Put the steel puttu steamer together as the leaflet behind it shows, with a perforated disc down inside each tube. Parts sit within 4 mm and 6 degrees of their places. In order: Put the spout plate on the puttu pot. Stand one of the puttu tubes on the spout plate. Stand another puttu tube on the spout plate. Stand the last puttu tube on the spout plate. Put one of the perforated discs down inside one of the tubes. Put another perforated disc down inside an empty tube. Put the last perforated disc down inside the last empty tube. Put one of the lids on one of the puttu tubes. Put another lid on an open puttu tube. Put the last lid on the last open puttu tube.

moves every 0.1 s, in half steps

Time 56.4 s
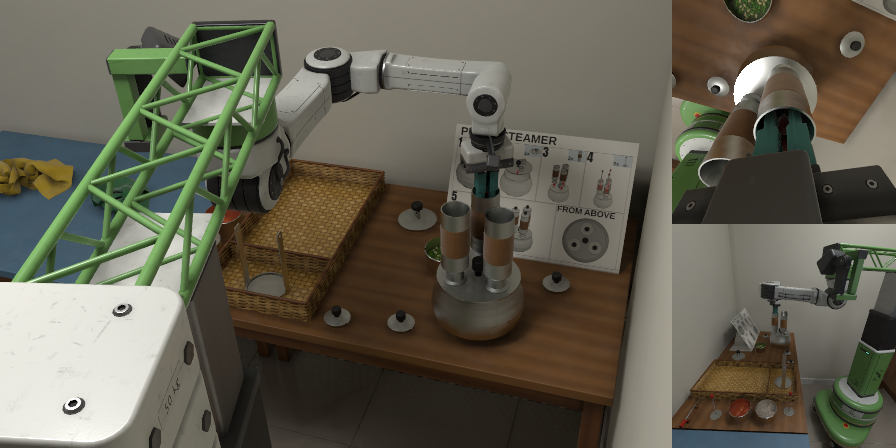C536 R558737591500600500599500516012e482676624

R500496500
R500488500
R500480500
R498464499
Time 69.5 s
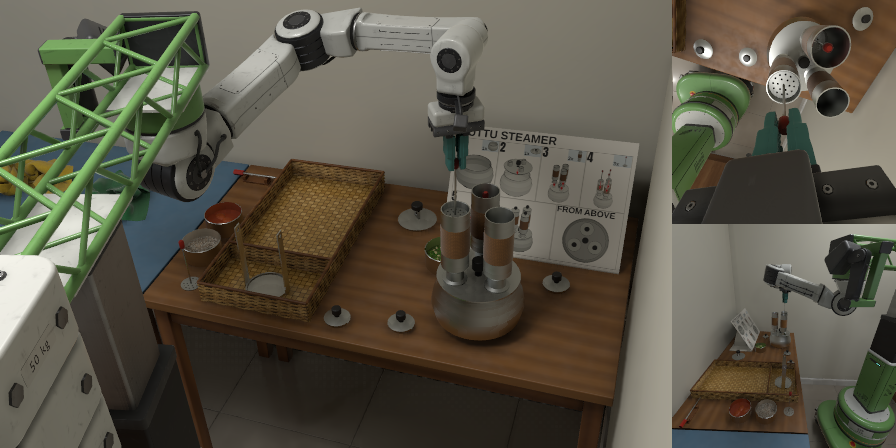C536 R541708577500600500599500516012e472656621

R500588500e503542510
R500594500e505548508
R500590500e503548508
R500574500
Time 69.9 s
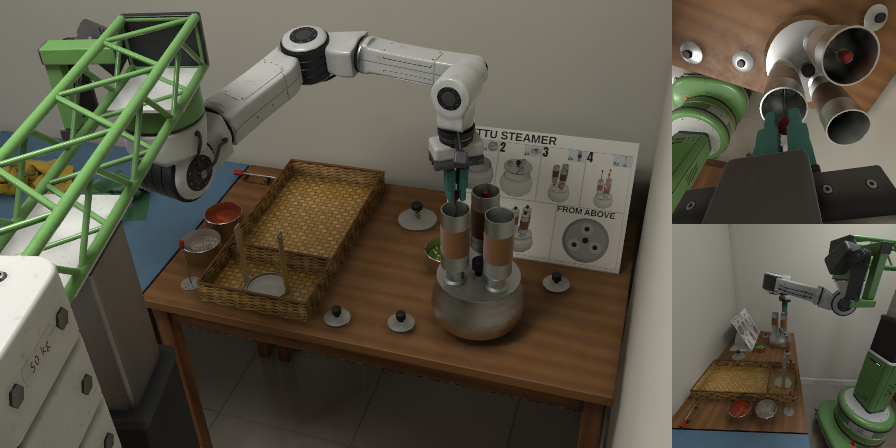C536 R541727577500600500599500516012e473665623

R498556499
R498536499
R500522500
R500510500
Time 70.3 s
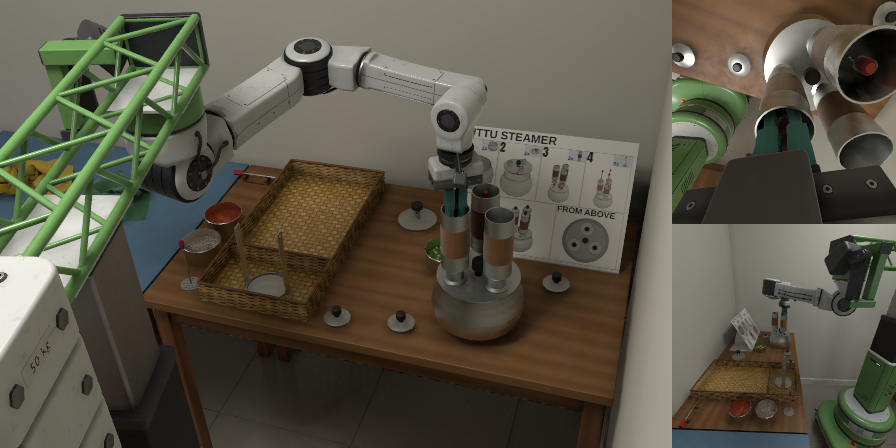C536 R541736577500600500599500516012e473671623

hold
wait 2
R500498500500500500510
R500498500500500500508
R500496500
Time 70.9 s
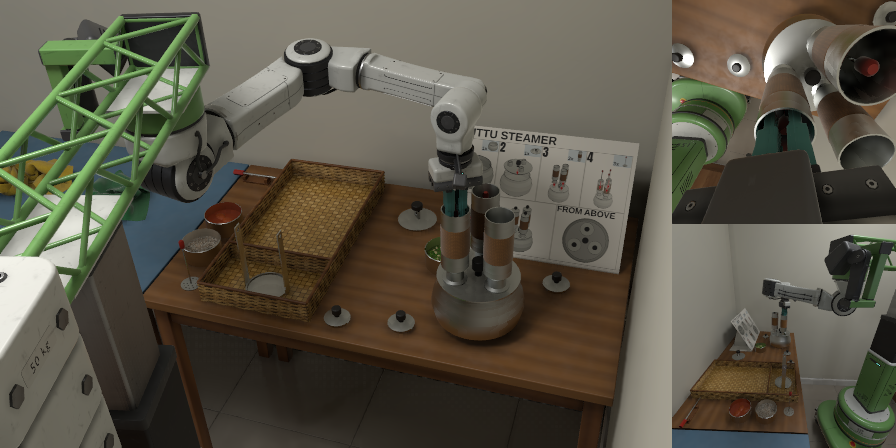C536 R541737577500600500599500516015e473671623

R500494500
R500490500
R500482500
R501464498
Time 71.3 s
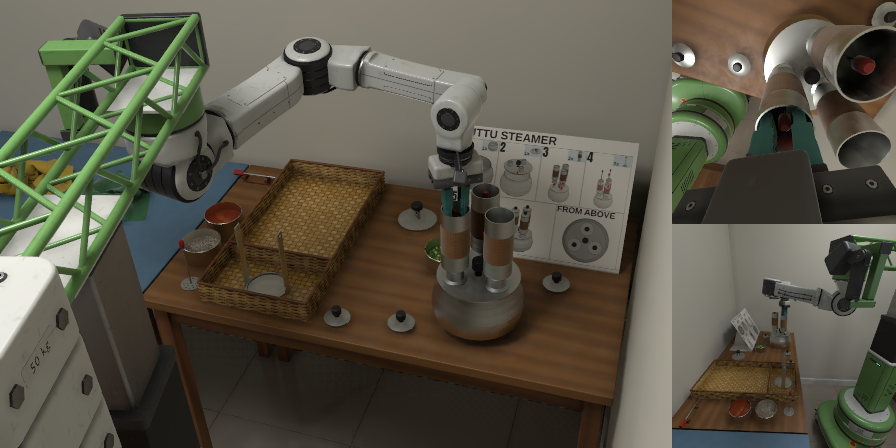C536 R541735577500600500599500516020e473670623

R501450498e500468496
R498444499e497464497
R498446499e497468497
R500458500
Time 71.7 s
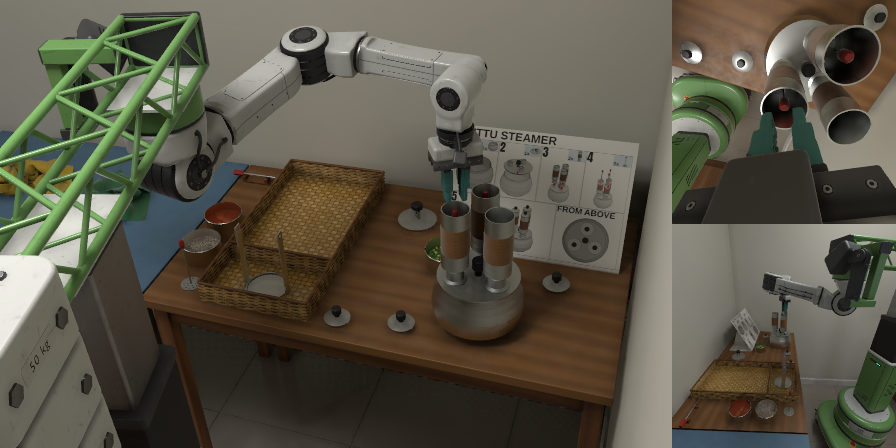C536 R541724577500600500599500516020e472664623

R500472500
hold
R500496500
hold
hold
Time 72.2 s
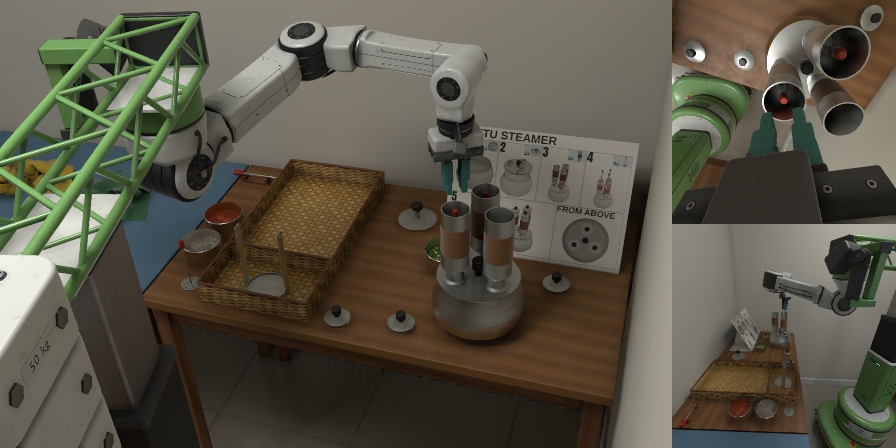C536 R541720577500600500599500516020e472662622

B496500500
B483499500
B468497500
B457495501
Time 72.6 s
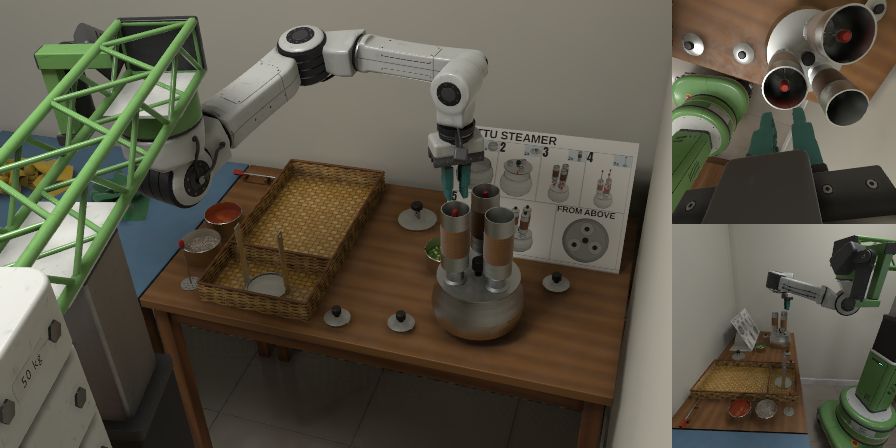C536 R541720570500600500599500516020e472662615

B455495501
B462497500
B476498500
hold
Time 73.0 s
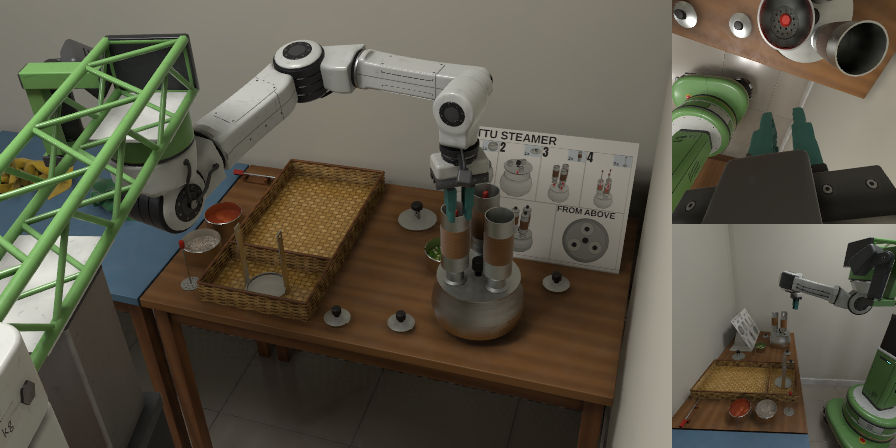C536 R540720554500600500599500516020e471662599

hold
hold
hold
hold
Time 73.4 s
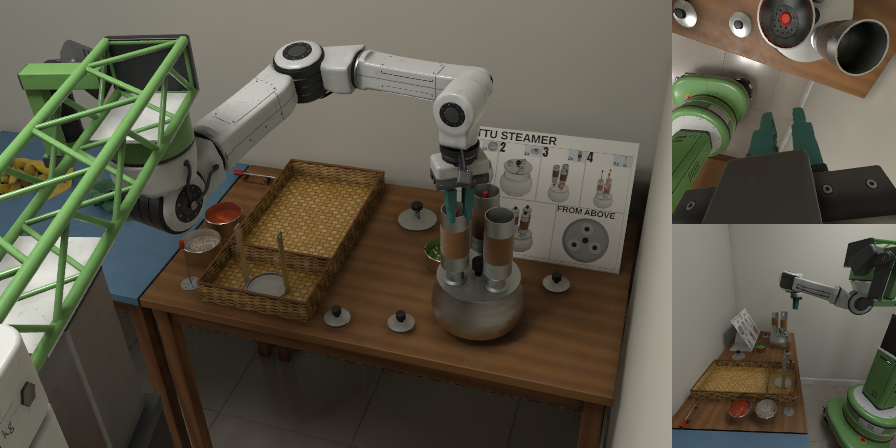C536 R540720554500600500599500516020e471662599

hold
hold
Re504520501
Re502534505
R497500501500500500513e502536505
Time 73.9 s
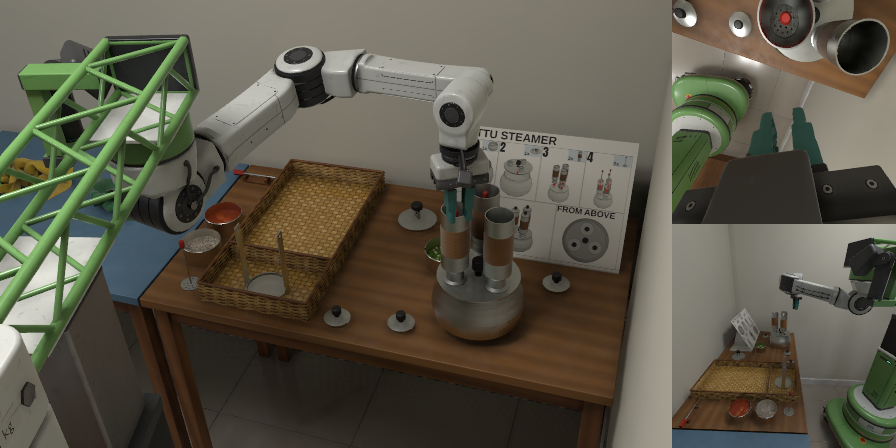C536 R540720554500600500599500516020e471665599

R479504509e484512515
R454510521e462498528
R428516533
R410522541
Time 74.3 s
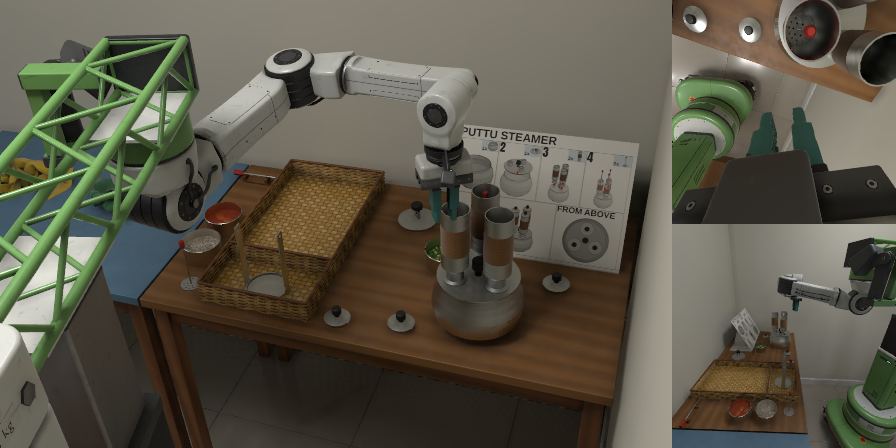C536 R531722558500600500599500516024e464667605

R399524545
R397524546e398512549
R397524546e397510540
R397526546e390512535
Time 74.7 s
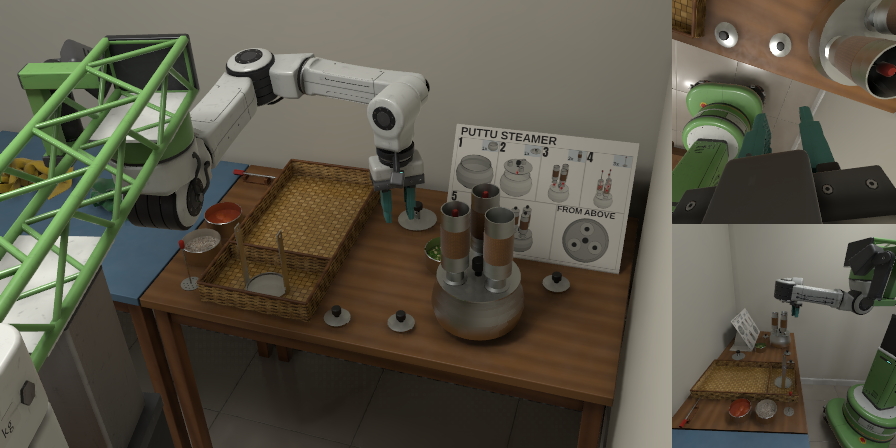C536 R510727567501600500599499516033e443671616

R397526546e389516527
R399524547e383514520
R399524547e380518512
R397524546e375518504
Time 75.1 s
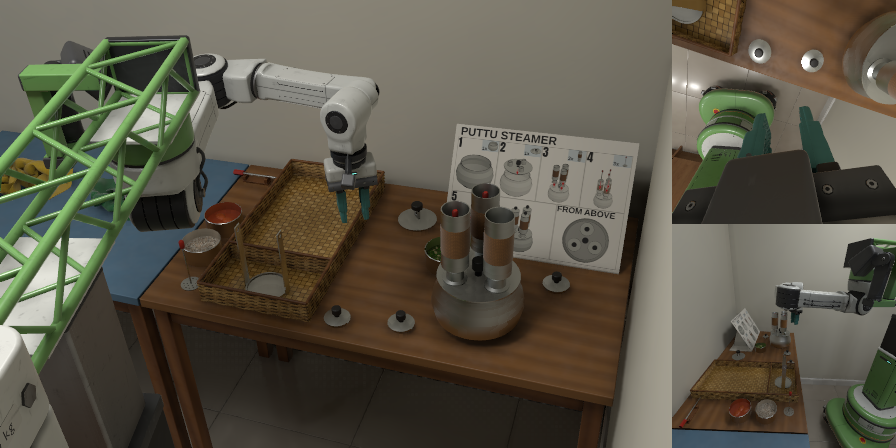C536 R488733577501600500599499516033e417674620

R397524546e374516493
R397524546e367512484
R399524547
R399524547
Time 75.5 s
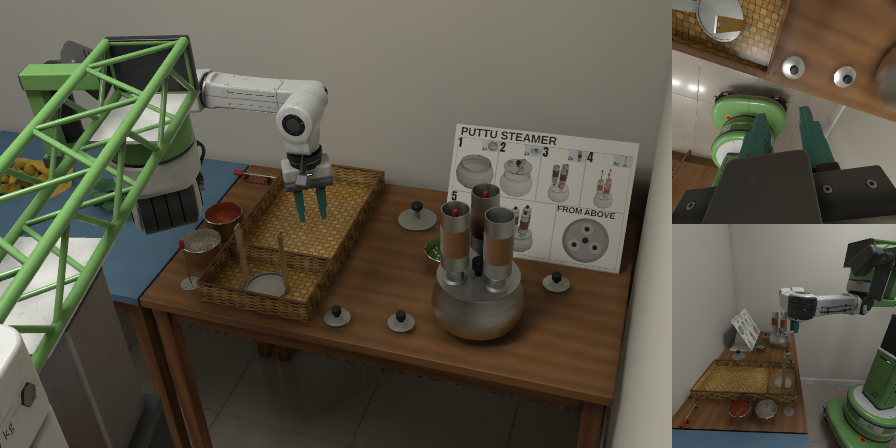C536 R466738587501600500599500516033e389678617

R399526547
R397524546e375532440
R398524545e379556429
R397524546e394566419
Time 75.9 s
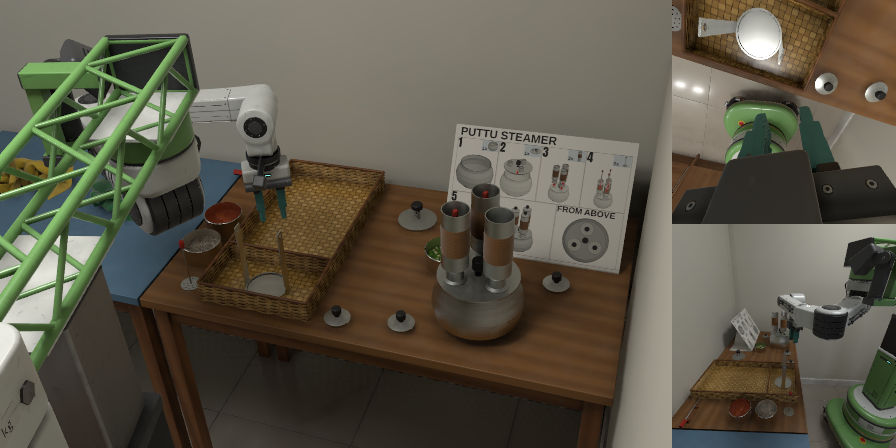C536 R447743596501600500599499516033e362685604

R399526547e403548416
R399524547e414520416
R397524546e424502418
R397524546
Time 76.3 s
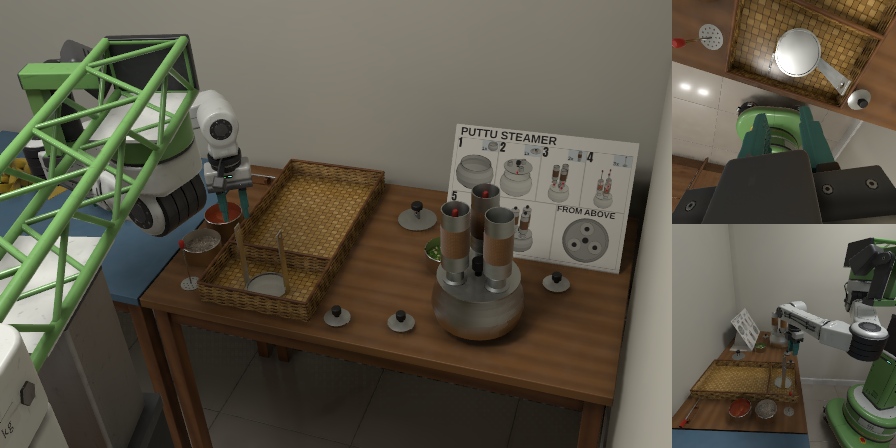C536 R426748606501600500599499516033e343692586

R399524547
R399524547
R399528545
R402534544
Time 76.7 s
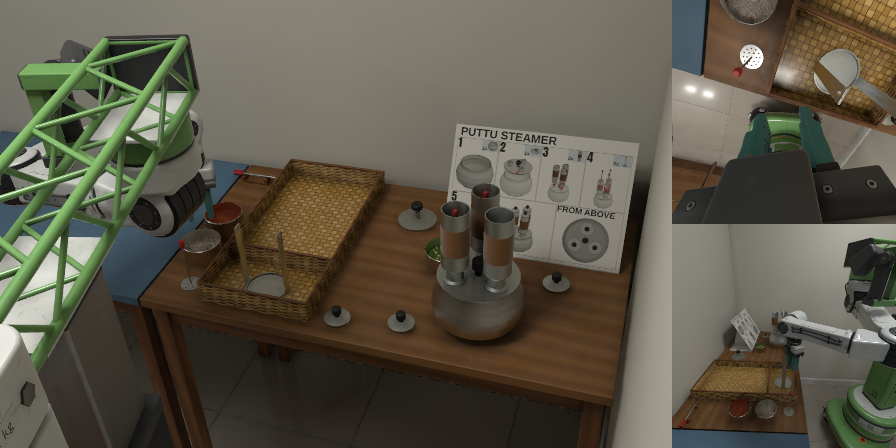C536 R401754617501600499599500516033e333693571

R415544538
R436554529
R464552516
R487540506
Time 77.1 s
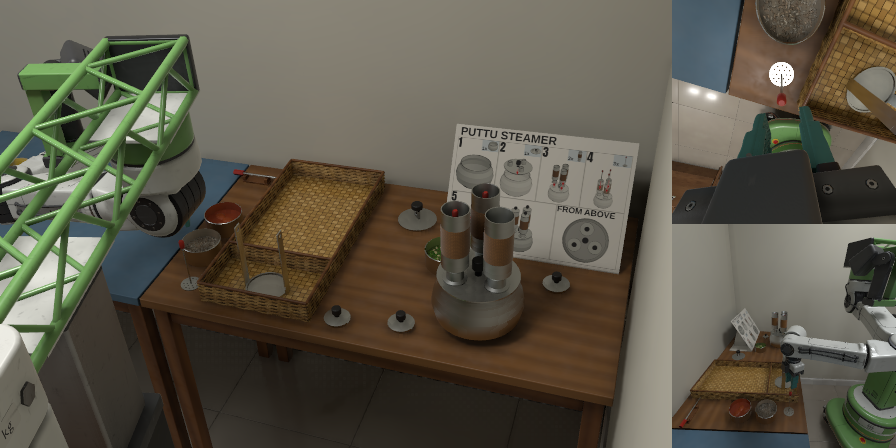C536 R387765623501600499599500516033e331698564

R500522500
hold
hold
R500498500
hold
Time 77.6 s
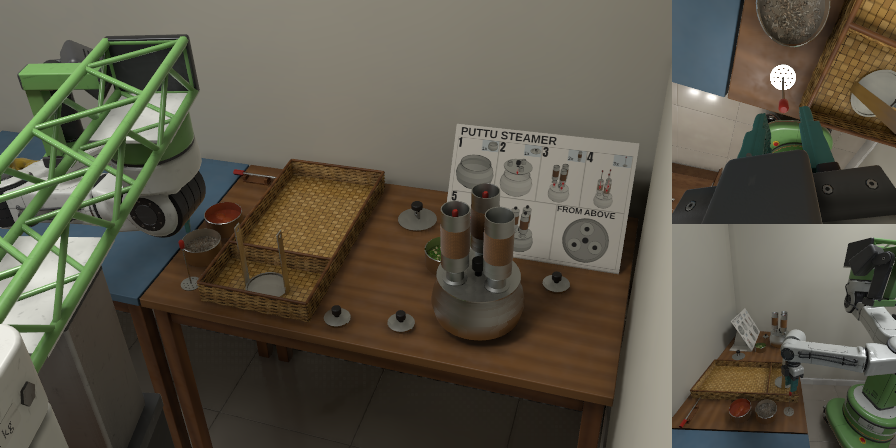C536 R387768623500600500599500516033e331700564

R500506500
R500522500
R498536499
R499544497
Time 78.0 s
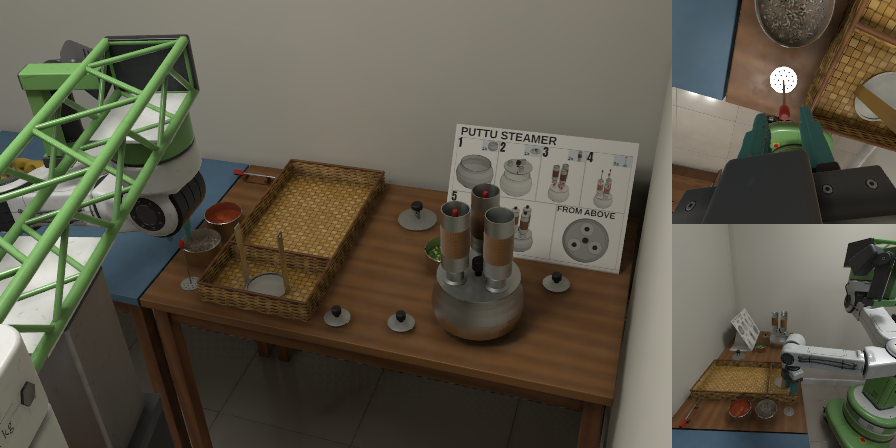C536 R387773623500600500599500516033e331702563

R499540497500500500467
R501532498
R500518500
R500508500
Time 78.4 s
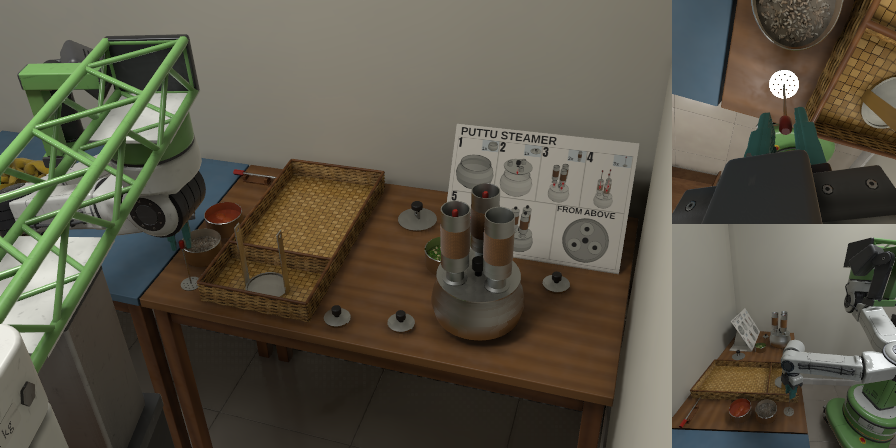C536 R387779623500600500599500516024e332706563

hold
hold
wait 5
R503498499
hold
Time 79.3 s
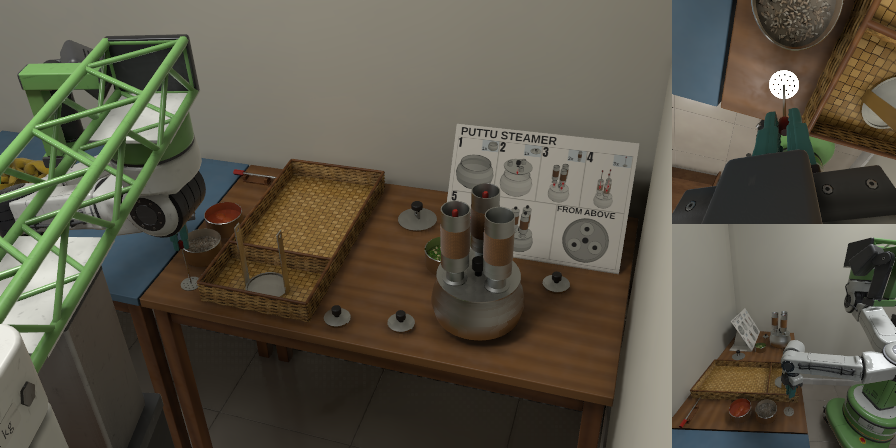C536 R387779623500600500599500516012e332707563

hold
R500500500
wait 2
R500474500
R500446500
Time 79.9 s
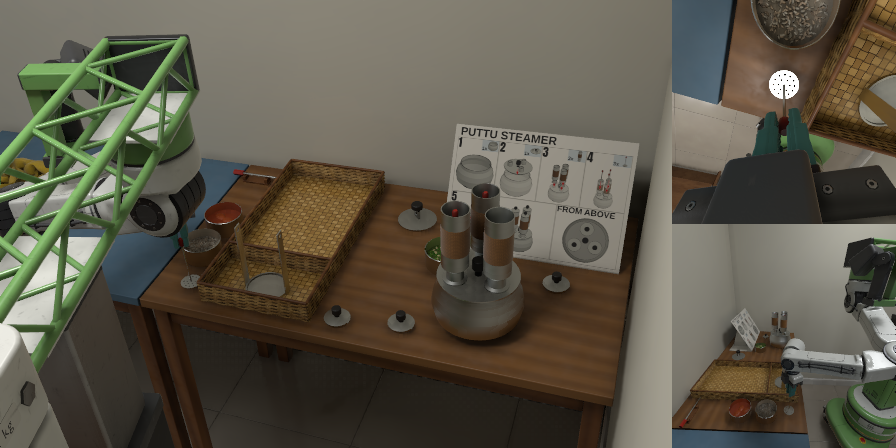C536 R387776623500600500599500516012e332706563

R500418500e488452504
R503402499e488440508
R510392497
R517392494500500500500e498460512
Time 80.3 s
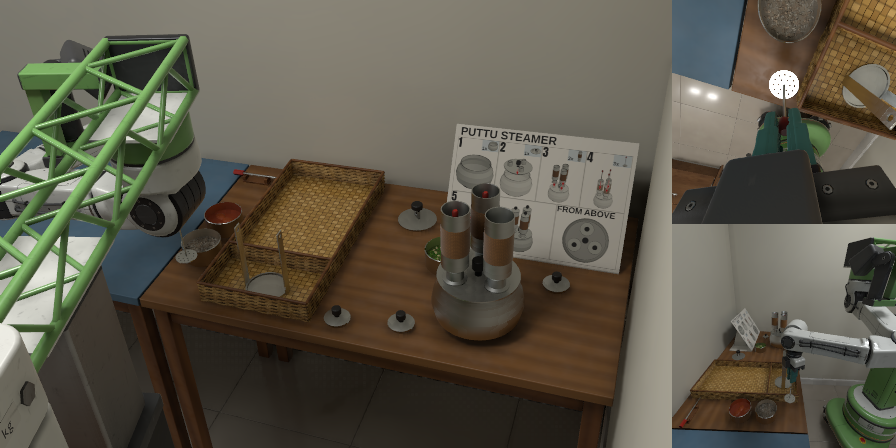C536 R388755623500600500599500516012e330695564

R527394491e503476516
R537398486e513488528
R551406483e517494539
R565414480e527496553
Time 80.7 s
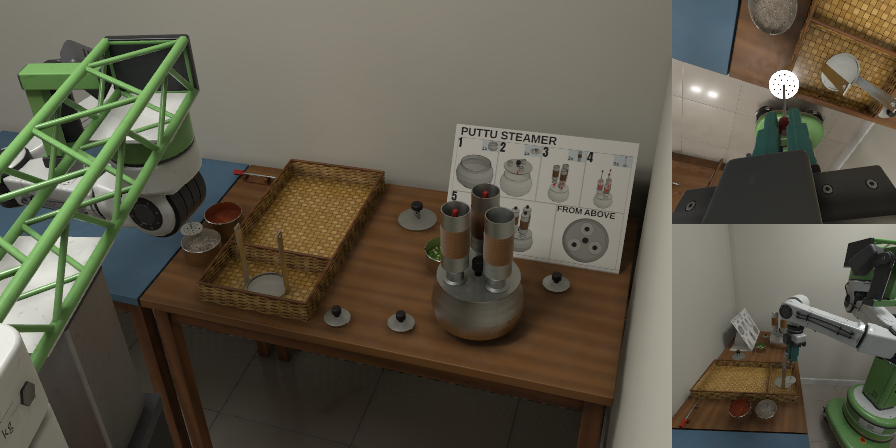C536 R397734620500600500599500516012e332691570

R578426476e539498566
R585438474e547494573
R592450471e558496580
R599458469e565492582
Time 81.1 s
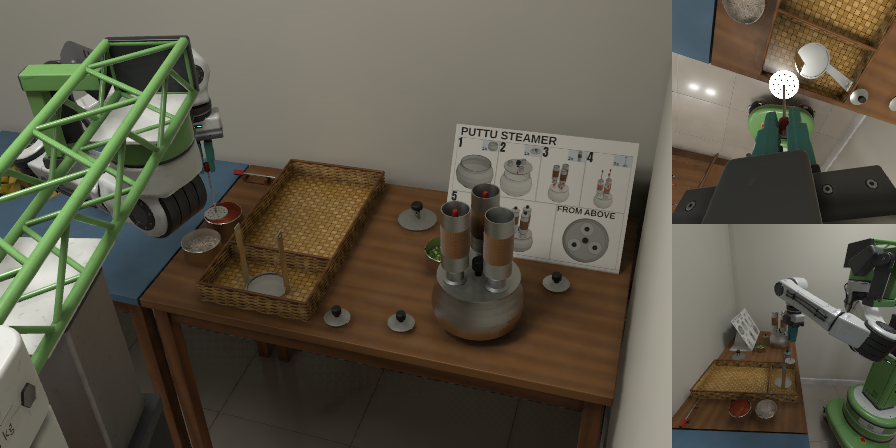C536 R416721614500600500599500516012e341690585

R602468468e576496582
R604474469e581494580
R604478469e583478574
R604478469e584446566
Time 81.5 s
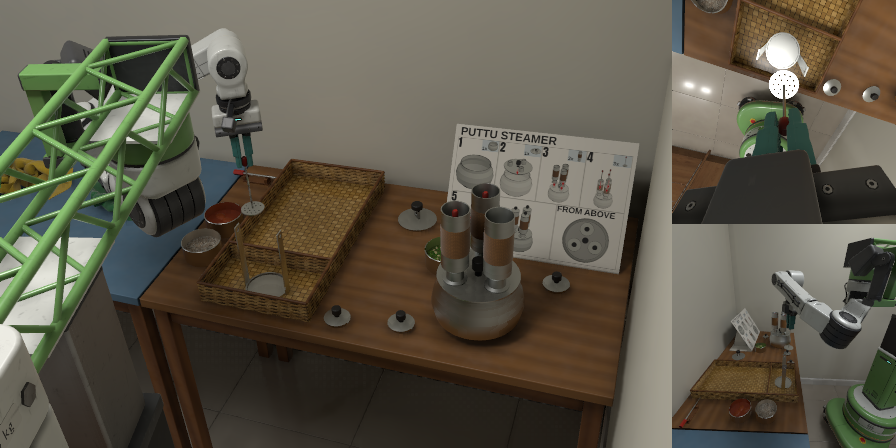C536 R438716607500600500599500516012e358687602

R605478467
R605478467e580392543
R605480467e579370530
R602476468e593400527
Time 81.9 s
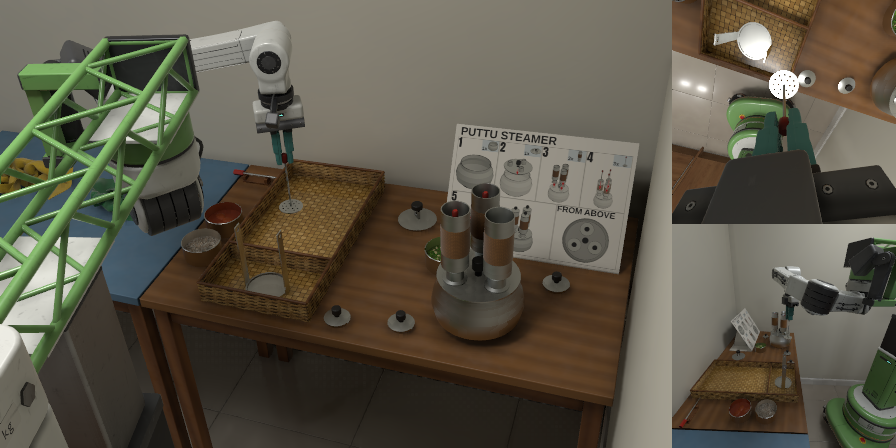C536 R460711600499600500599501516012e377666612

R604478469e605450529
R604478469e612470525
R604476469e615474518
R604476469e613476511
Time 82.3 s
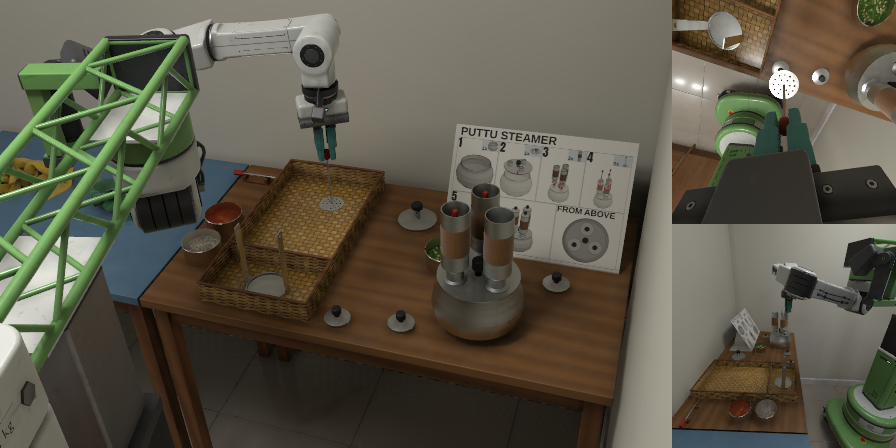C536 R479707595500600500599501516012e400658617

R605478467e614478503
R603478466e611480495
R602478468e609482488
R602476468e605484482
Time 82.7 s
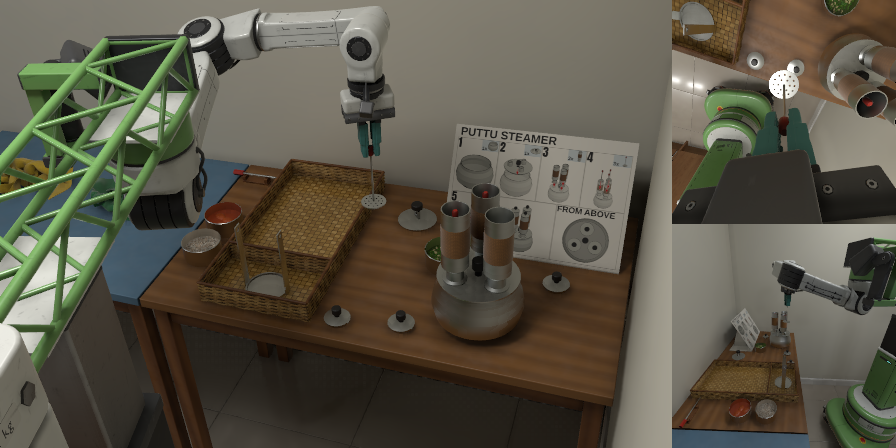C536 R501703588499600500599501516012e424653616

R604478469e605486476
R605478467e604488469
R605478467e600488463
R602478468e598490456
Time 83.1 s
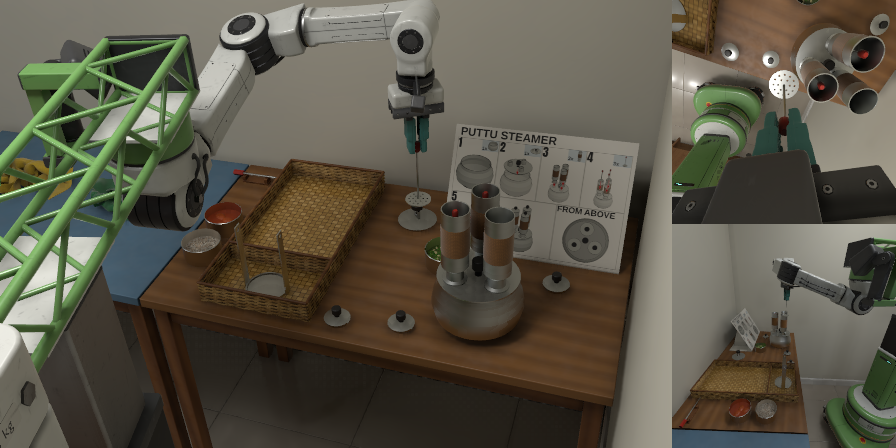C536 R526697580499600500599501516012e447651610

R602476468e596492451
R604478469e594494444
R604480469e595496436
R601486470e591502430
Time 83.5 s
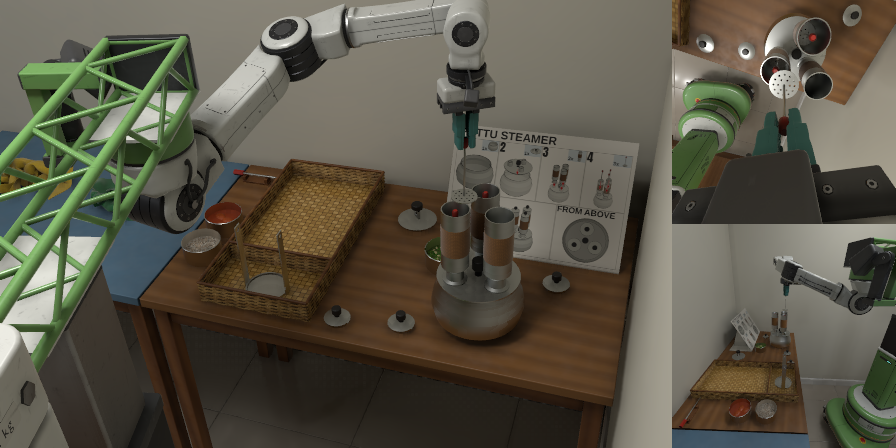C536 R548693573499600500599501516012e468649598

R592498473e582508431
R578510476e568512438
R550522487
R524526494
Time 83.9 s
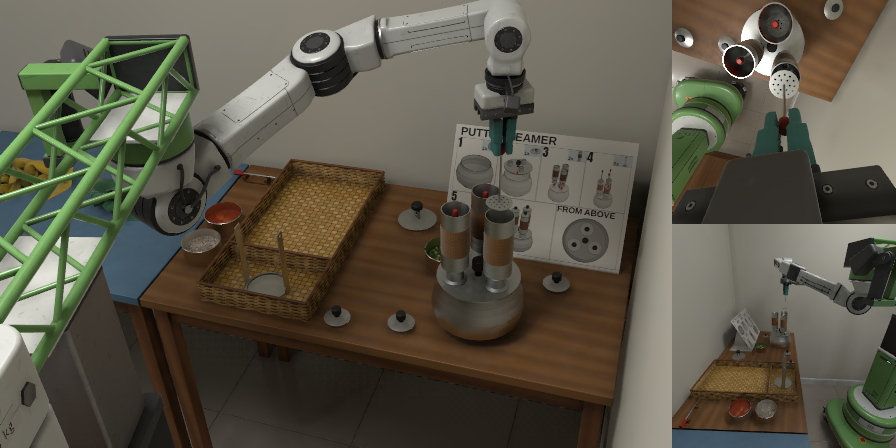C536 R562696569500600500599500516012e482652585

R508518501
R502506501
hold
hold
hold
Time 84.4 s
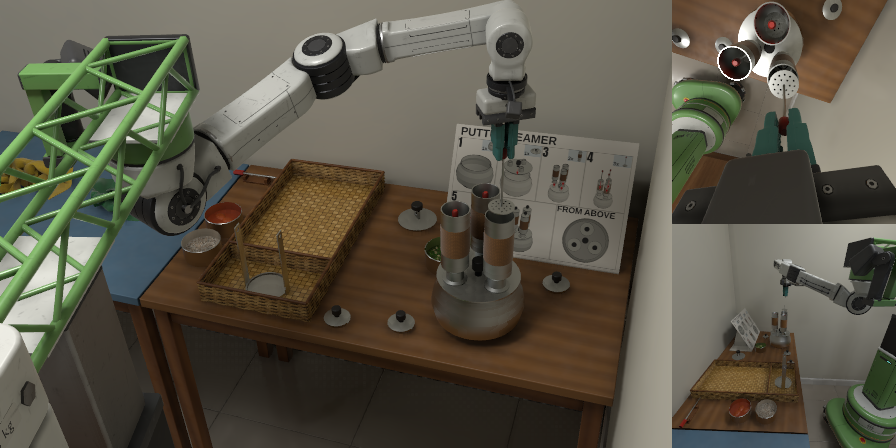C536 R562697569500600500599500516012e482653585

R497510501
R497522503
R497528503
R499530502
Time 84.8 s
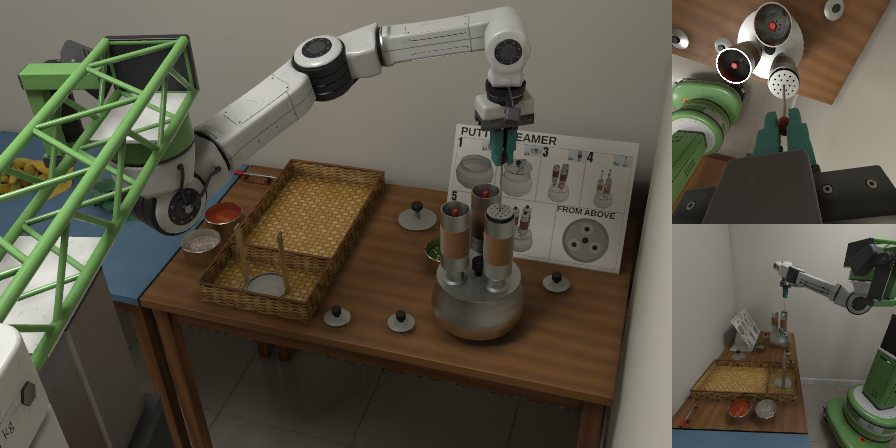C536 R562700569500600500599500516012e482655586

R500538500
R500552500
R500572500e498530512
R500588500
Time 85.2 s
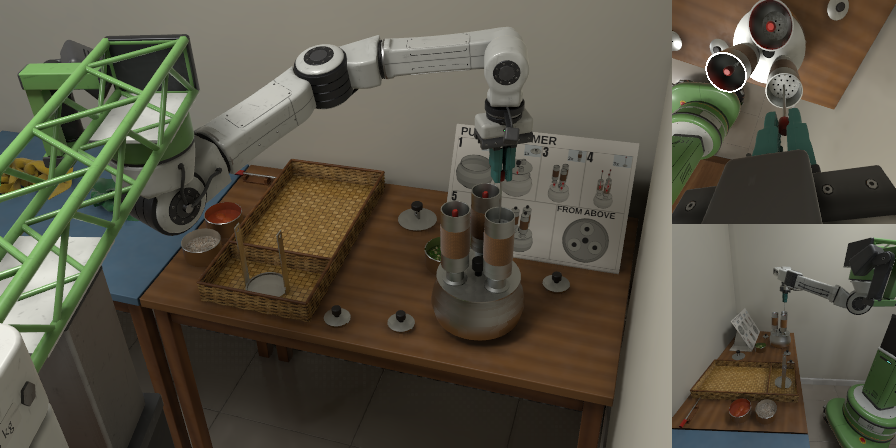C536 R562712569500600500599500516012e482661588

R500594500
R500590500
R498572499
R498554499
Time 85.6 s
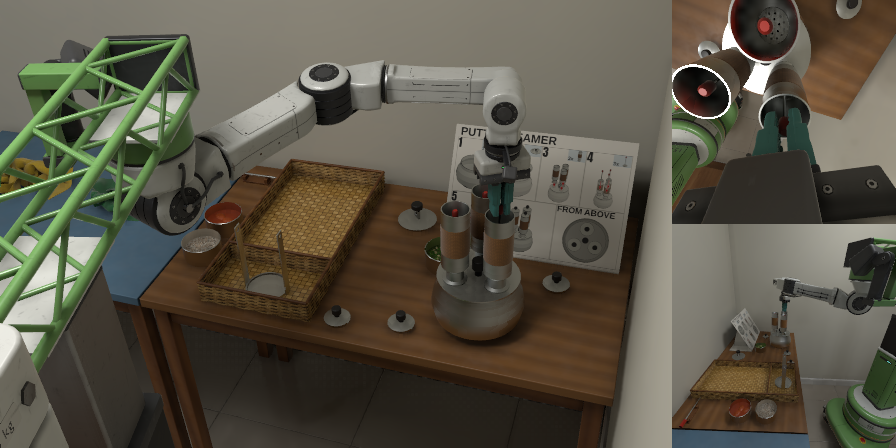C536 R562731569500600500599500516012e482671590

R500536500
R500524500e503506499
R500510500
hold
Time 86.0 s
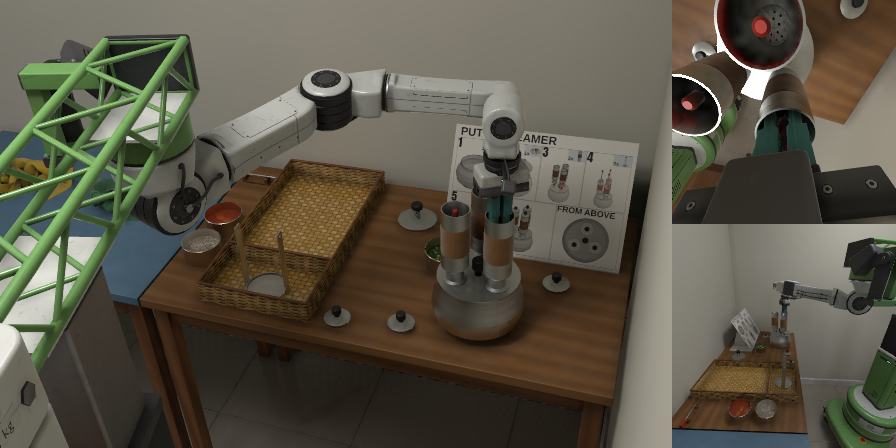C536 R562737569500600500599500516012e482673591

hold
R500500500500500500510
R500498500500500500508
hold
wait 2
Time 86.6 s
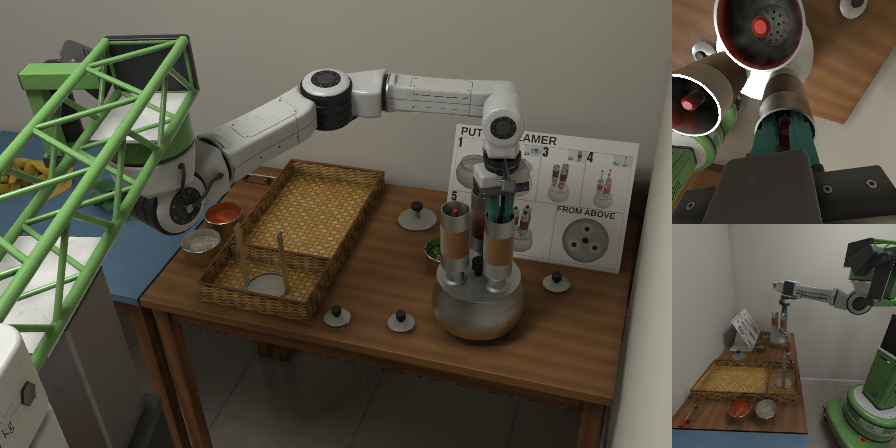C536 R562737570500600500599500516020e482673591

hold
hold
R501498498
R501494498
R500484500
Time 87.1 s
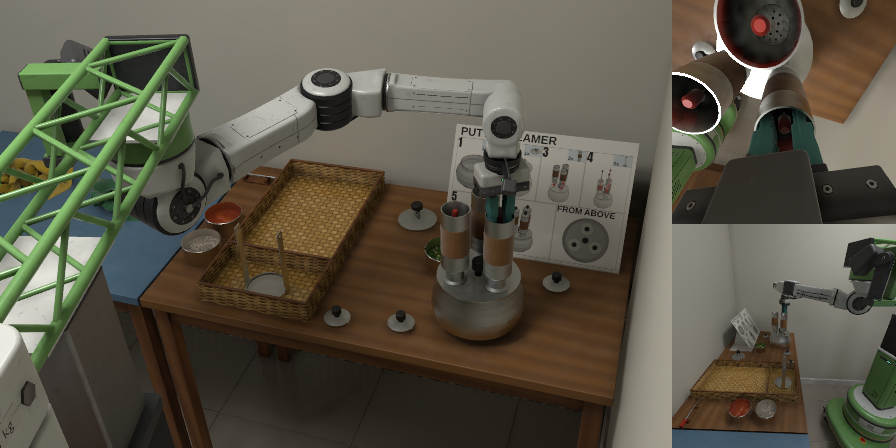C536 R562736569500600500599500516020e482673591

R497470501
R493444502
R482426502500500500522
R451430505e461452530
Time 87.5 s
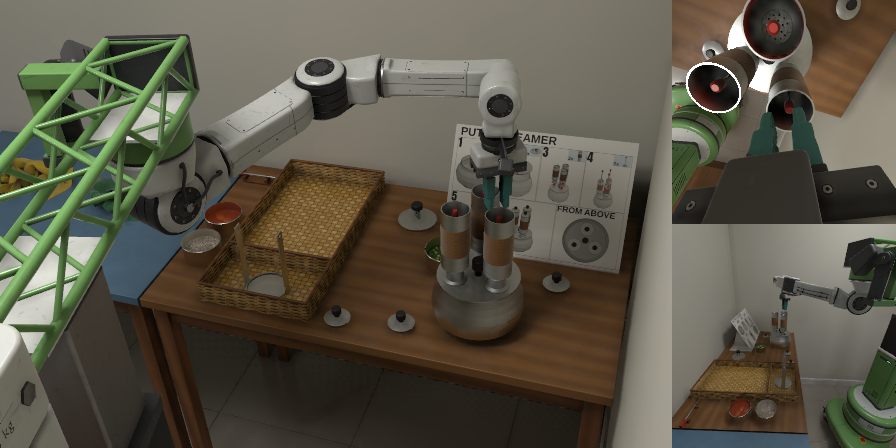C536 R560725570500600500599500516020e480668592

R421448511
R400474516
R391496516
R389518516e409500560
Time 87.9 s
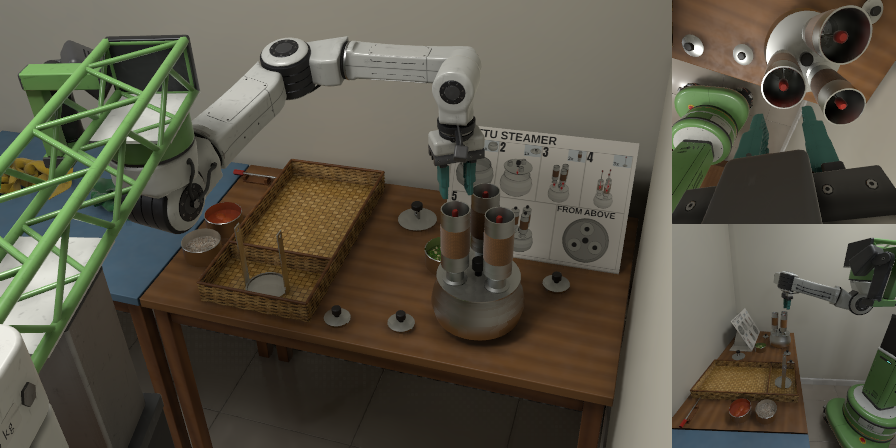C536 R538719573501600501599499516042e464662604

R394536515e412508552
R403556514e419522544
R414574512e431536536
R433588509e447544527
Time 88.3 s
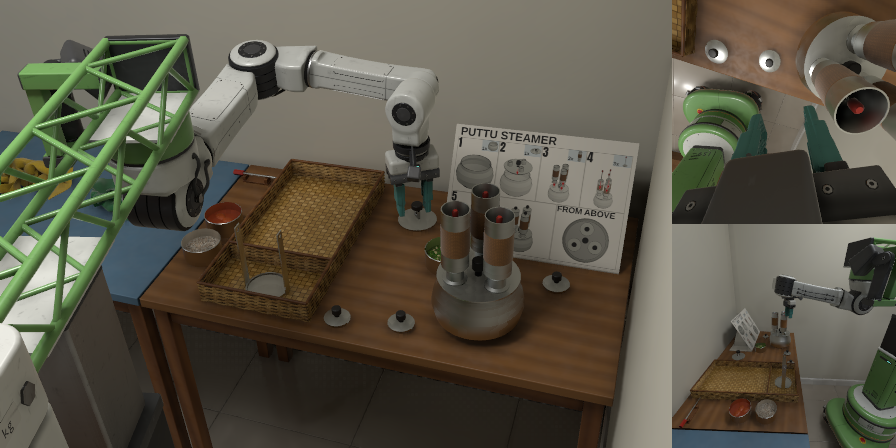C536 R519732576500600500599500516042e447666613

R450598507e466550517
R466606504e481556510
R477608504e488562508
R487610501
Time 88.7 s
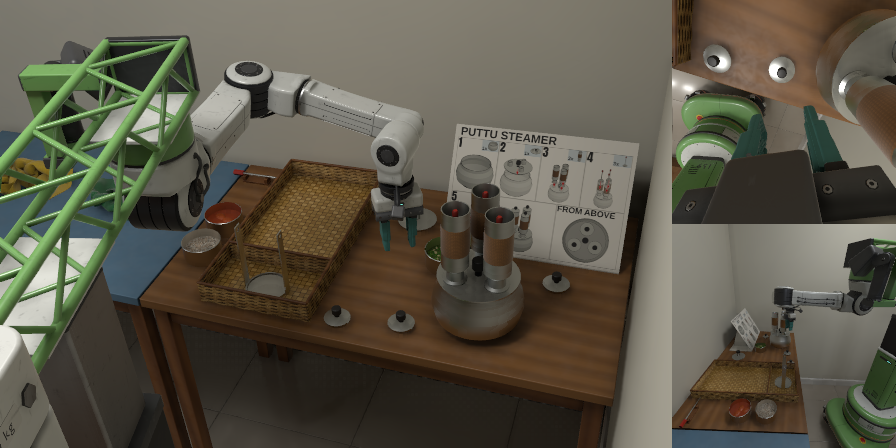C536 R512754577500600500599500516042e442678616

R494612500e506566496
R498614499e509564493
R500610500e510560491
R500600500e509560488
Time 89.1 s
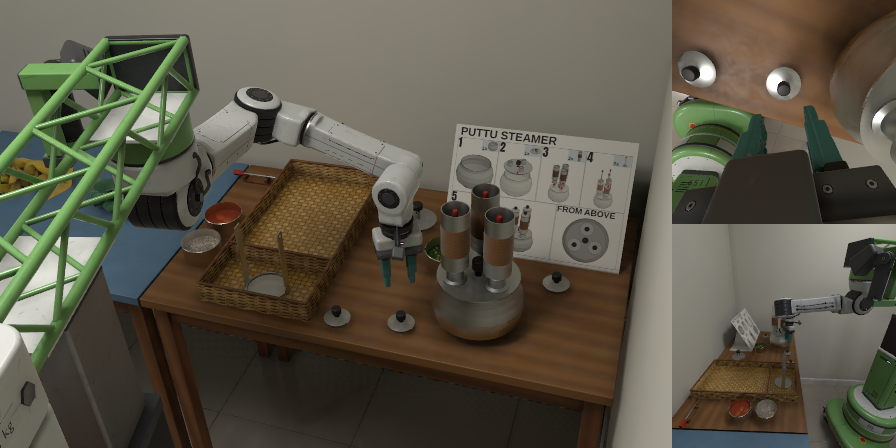C536 R512776577500600500599500516042e443691615

R500588500e509550488
R500564500e506538489
R500542500
R500518500
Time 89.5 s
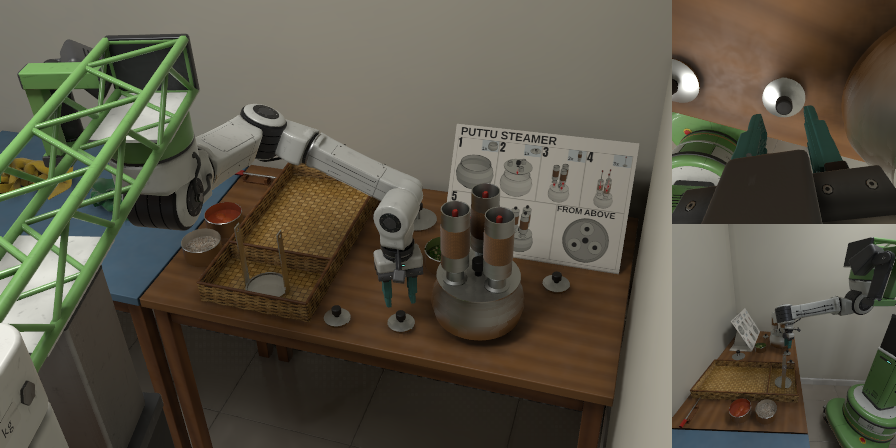C536 R512791577500600500599500516042e444700613

hold
hold
hold
hold
R500516500
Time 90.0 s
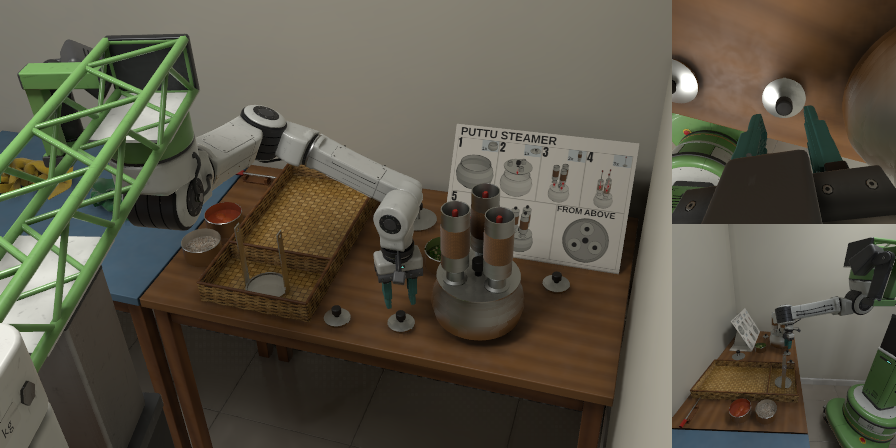C536 R512791577500600500599500516042e444701613

R500534500
R499544497
R499542497500500500460
R500534500500500500460e507518492
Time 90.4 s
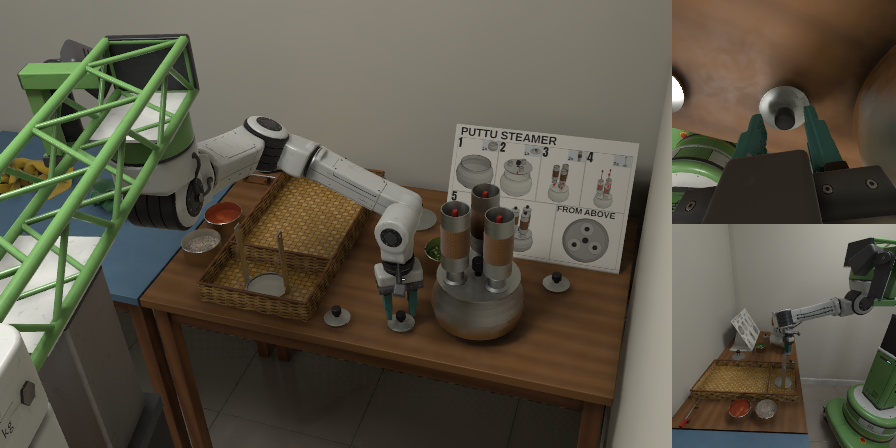C536 R512800577500600500599500516042e445706611

R500524500500500500460e506508496
R500512500
hold
R500500500500500500468
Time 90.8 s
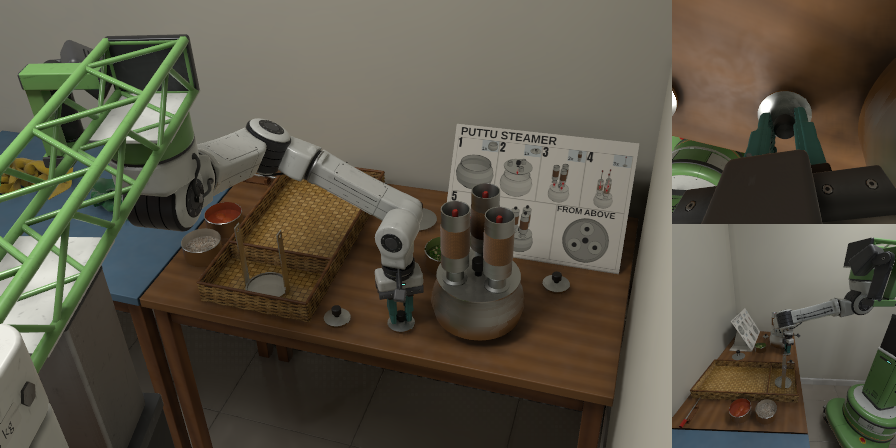C536 R512803577500600500599500516024e446707610

hold
hold
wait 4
R500474500
R500444500
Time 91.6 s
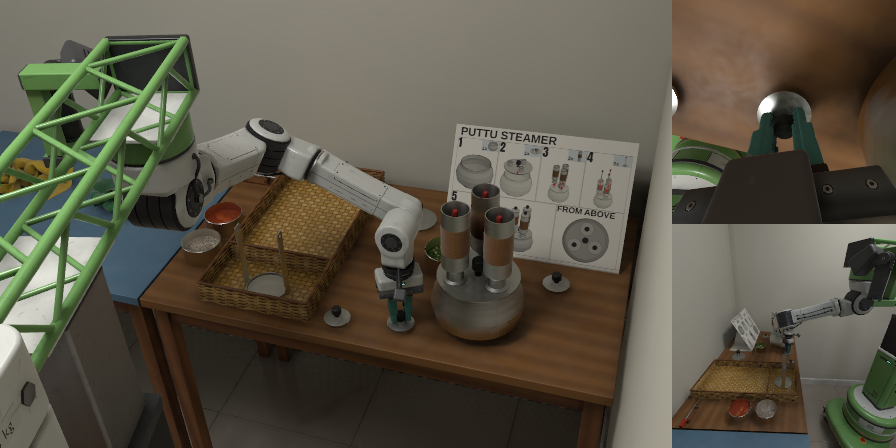C536 R511802577500600500599500516021e445707611

R500414500e494448517
R500396500e493436519
R500386500e491430518
R498386499e490430515
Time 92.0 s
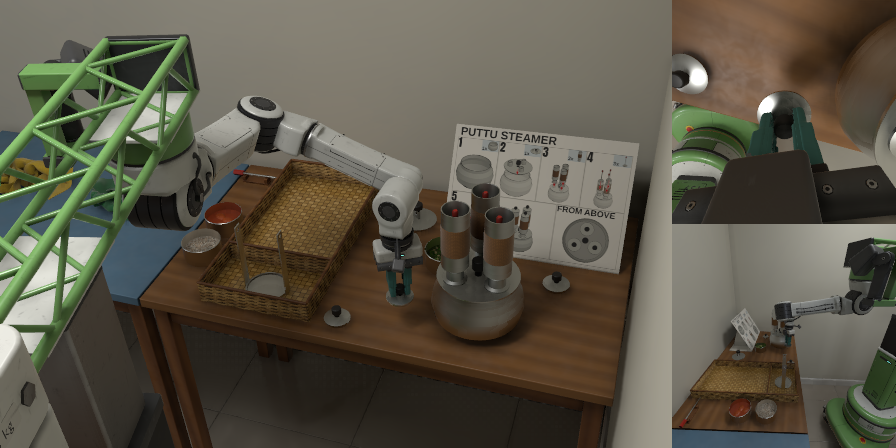C536 R512780577500600500599500516021e443694614

R500386500e491430512
R500386500
R503386499
R505386498e498436499
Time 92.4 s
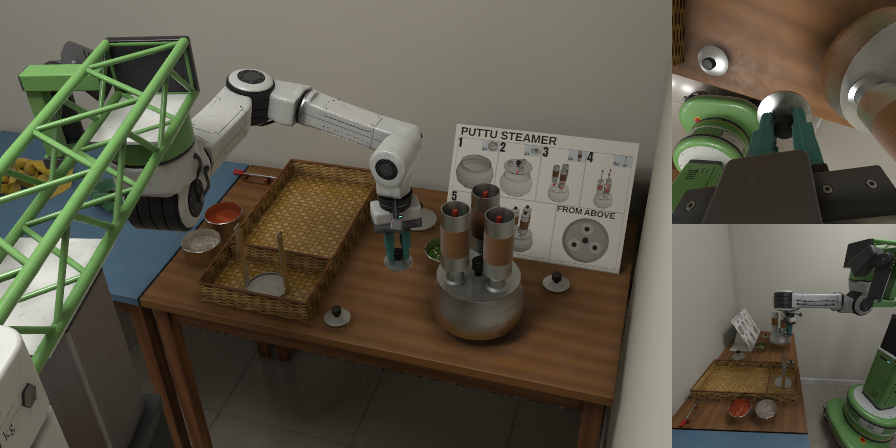C536 R512756577500600500599500516021e441680616

R511388498e501432498
R520388499e509436493
R533392502e519442488
R545402500e533450480
